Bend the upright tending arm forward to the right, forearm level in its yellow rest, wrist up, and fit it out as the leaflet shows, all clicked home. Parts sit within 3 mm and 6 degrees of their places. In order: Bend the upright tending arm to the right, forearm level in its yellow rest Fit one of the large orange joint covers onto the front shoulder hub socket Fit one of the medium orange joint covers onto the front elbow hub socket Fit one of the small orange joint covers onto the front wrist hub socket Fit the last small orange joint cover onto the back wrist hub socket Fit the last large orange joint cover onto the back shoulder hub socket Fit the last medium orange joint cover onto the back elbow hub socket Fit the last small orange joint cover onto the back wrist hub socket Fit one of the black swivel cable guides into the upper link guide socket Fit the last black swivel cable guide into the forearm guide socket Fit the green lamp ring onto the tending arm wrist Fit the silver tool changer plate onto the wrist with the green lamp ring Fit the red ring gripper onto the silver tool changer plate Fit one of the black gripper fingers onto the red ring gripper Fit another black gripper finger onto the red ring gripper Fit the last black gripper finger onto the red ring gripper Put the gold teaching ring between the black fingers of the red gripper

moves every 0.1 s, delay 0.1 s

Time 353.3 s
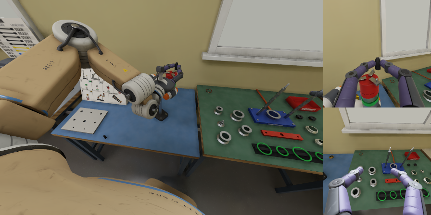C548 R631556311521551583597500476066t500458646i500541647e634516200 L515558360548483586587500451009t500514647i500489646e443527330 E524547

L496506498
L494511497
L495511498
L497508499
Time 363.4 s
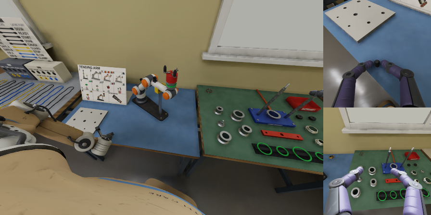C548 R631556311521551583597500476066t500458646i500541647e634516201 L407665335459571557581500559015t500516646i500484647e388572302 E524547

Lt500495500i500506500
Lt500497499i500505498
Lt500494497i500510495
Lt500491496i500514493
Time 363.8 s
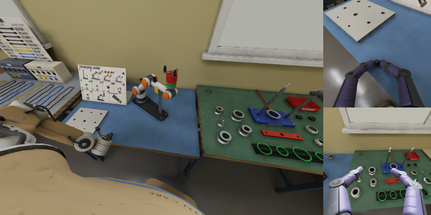C548 R631556311521551583597500476066t500458646i500541647e634516201 L407665335459571557581500559010t500513647i500487647e387572302 E524547

Lt500491496
L500495499t500490496i500514494
L500490499
L499487499
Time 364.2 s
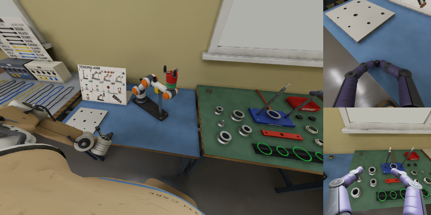C548 R631556311521551583597500476066t500458646i500541647e634516201 L407664335459571557581500559009t500513646i500488647e387571301 E524547

L499486499
L500484500500501500500
L501481503500502501500
L503478508500505501500
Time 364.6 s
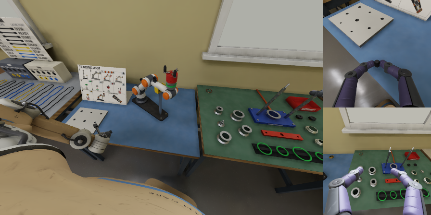C548 R631556311521551583597500476066t500458646i500541647e634516201 L408657335459571558582500558009t500513646i500488647e383568299 E524547

L504476513500509501500
L507474520499513501500
L510475523498516501500
L512476524498518501500
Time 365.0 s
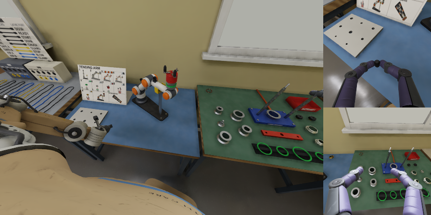C548 R631556311521551583597500476066t500458646i500541647e634516201 L411647343469571563591503542009t500513646i500488647e379560298 E524547

L514477523498519500500
L516477520498519500500
L517477517499519500500
L518477515499519501500
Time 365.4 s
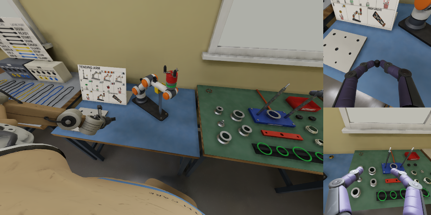C548 R631556311521551583597500476066t500458646i500541647e634516201 L418638353487573567599504515009t500513646i500488647e376552297 E524547

L519477515500519501500
L521475515500518500500
L524471514500518500500
L528468514500518501500
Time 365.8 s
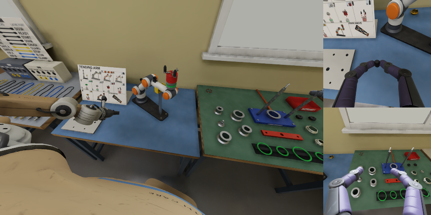C548 R631556311521551583597500476066t500458646i500541647e635516201 L428627360504573568599506488009t500513646i500488647e375547295 E524547

L531465515500518501500
L532462514500516501500
L533460513501515500500
L534459512501513500500
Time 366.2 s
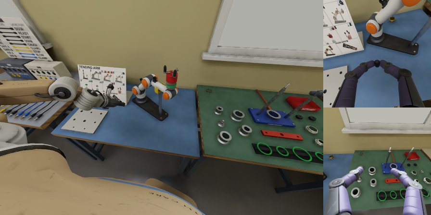C548 R631556311521551583597500476066t500458646i500541647e634516201 L442611366520572566593507463009t500513646i500488647e377546299 E524547

L533461511501511501500
L533460512501510501500
L534459511500510501500
L534459510500509501500i500513495
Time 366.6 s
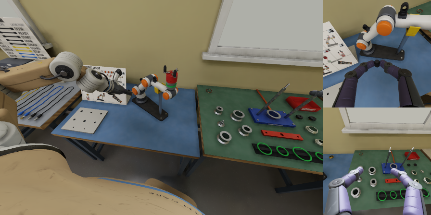C548 R631556311521551583597500476066t500458646i500541647e634516201 L457595371530572563586509449009t500513646i500488647e385546309 E524547

L534459509501508502500e530485528
L534459509501507501500e531476524
L534460509501506501500e530470520
L536460508501506501500e531466517
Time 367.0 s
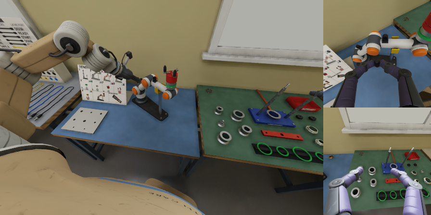C548 R631556311521551583597500476066t500458646i500541647e634516200 L472578375536572560579511440009t500513646i500487647e398537319 E524547

L536461507500505500500e532464513
L537462507500504500500e532463509
L539463506500504499500e534461505
L542467504500504499500e535464502
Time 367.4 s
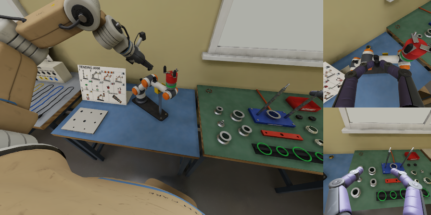C548 R631556311521551583597500476066t500458646i500541647e634516200 L489562379540572557575510434009t500513646i500487647e411520323 E524547

L543472502500504498500e538472502
L547480498498503496500e539484504
L549490493497502494500
L544500490497501493500
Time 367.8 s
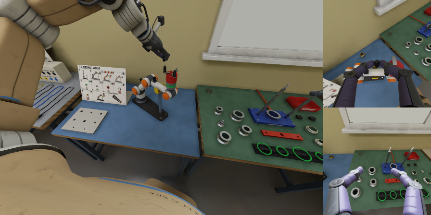C548 R631556311521551583597500476066t500458646i500541647e634516200 L509554379545572553572505431009t500513646i500487647e427512325 E524547

L536506488497500494500
L519506491
L506501496
hold
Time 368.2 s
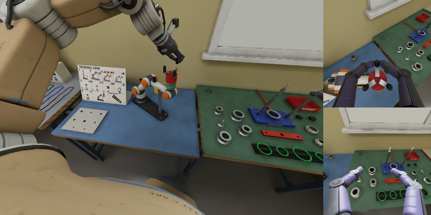C548 R631556311521551583597500476066t500458646i500541647e634516200 L519556375549571551572499431009t500513646i500487647e433513326 E524547

hold
hold
hold
L497499499
L497499500
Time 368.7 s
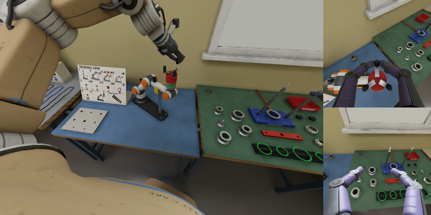C548 R631556311521551583597500476066t500458646i500541647e634516200 L519556375549571551572499431009t500513646i500487647e433513326 E524547

hold
hold
hold
L498506498500500499500
L498512498501500499500
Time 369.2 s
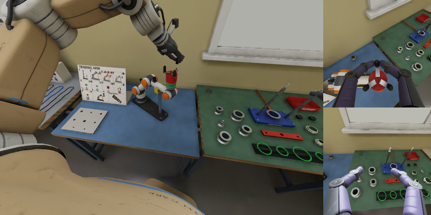C548 R631556311521551583597500476066t500458646i500541647e634516200 L519556376549571551572499431009t500513646i500487647e433514326 E524547

L498512499
L498508499
L498506499
L499505499
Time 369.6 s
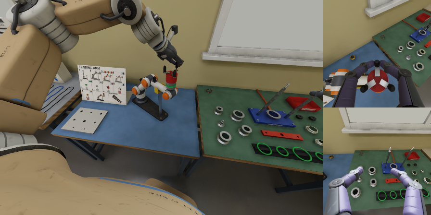C548 R631556311521551583597500476066t500458646i500541647e634516200 L518561375550570551572499431009t500513646i500487647e432517327 E524547

hold
hold
L498499498
hold
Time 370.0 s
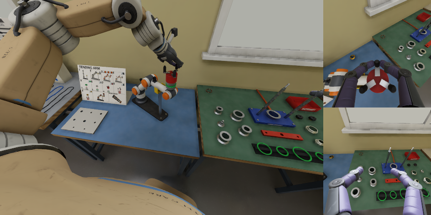C548 R631556311521551583597500476066t500458646i500541647e634516200 L519563375550570551572499431009t500513646i500487647e431517327 E524547

hold
L499501499t500488495i500515494
L499504499t500485493i500521491
L499505499t500484492i500522490
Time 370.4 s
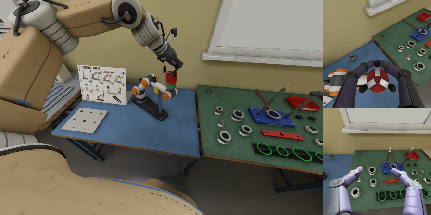C548 R631556311521551583597500476066t500458646i500541647e634516200 L518563375550570551572499431008t500512646i500487647e431518327 E524547

L498504499
hold
L498502499
hold
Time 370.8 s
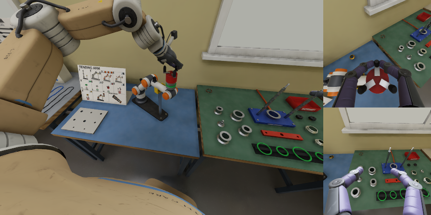C548 R631556311521551583597500476066t500458646i500541647e634516200 L519565375550570552572499431008t500512645i500487647e431519328 E524547

hold
L498499499
L498497499
L498496499
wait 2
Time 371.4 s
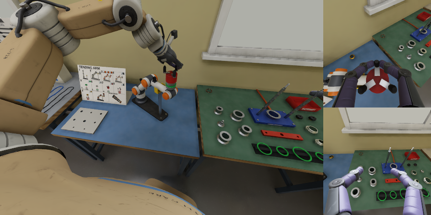C548 R631556311521551583597500476066t500458646i500541647e634516200 L518564375549570551572499431008t500512645i500487647e431518327 E524547

R494490498500498500500t500498500i500502500 Lt500492497i500512496
R487481498500496500500 Lt500499500i500501500
R475478503500491499500 Lt500502500i500498500
R464478510500486499500 L498497499t500504499i500496499
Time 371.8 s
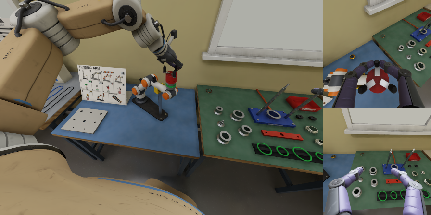C548 R627551311517551584598500480069t500457646i500542647e633514200 L518564375549570551572500431010t500513646i500486648e431518327 E524547

R460477515499484500500 L497494498t500510499i500490499
R460475519499483500500 L496491497t500511500i500490499
R461474520500484501500e490483520 L496489497t500508501i500493500
R465475520501486501500e490484520 L496489497
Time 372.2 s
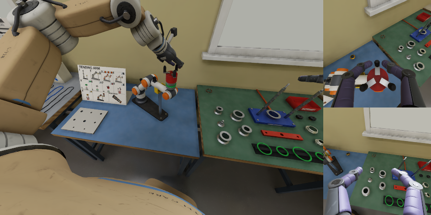C548 R610542318497552585600500504070t500457646i500543647e630507207 L518561375550570551572499431029t500523646i500477646e431517327 E524547

R472477517501489501500 L494488496
R479483513501492501500 L491487495
R487490506501495501500 L485488495501500499500
R495496501 L479490497501499499500
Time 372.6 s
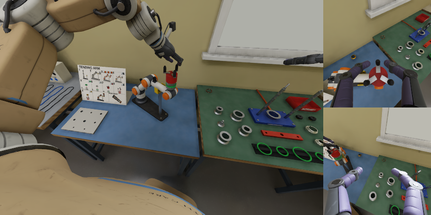C549 R599534325484551584598501518070t500457646i500543647e627503213 L515557373550570551572499431032t500525646i500476647e427515325 E524547

R499498499 L472489503502498498500
L466489509504496497500
L458492515506494496500
L452496517507493495500
